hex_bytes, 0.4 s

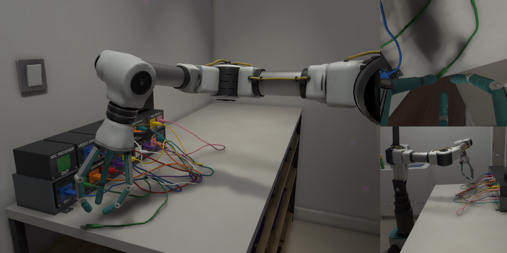R -205 332 606, -31 95 1, 21 8 -97, 27, tips 0 -20 200, 17 10 200, -17 10 200. Base. Camera 393, 0 25 97, 100 1 0

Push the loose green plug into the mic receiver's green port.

7D27F580F8007F07FCD84800800800800800800800800800800800800
